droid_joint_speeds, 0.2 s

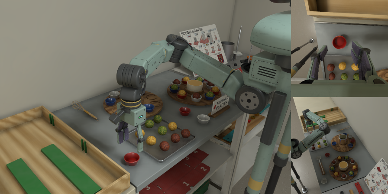R joints -6 108 -85 107 -71 89 21, 447 412 908, 0 0 -100, 100 4 0, 70. Torso joints 613. Base. Camera -85 892 1445, 62 -64 -45, -71 -71 2

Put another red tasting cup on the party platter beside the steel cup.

[0.01, -0.10, -0.14, 0.09, -0.13, -0.12, 0.04, 0.42, 0.000, 0.000, 0.000, 0.00]
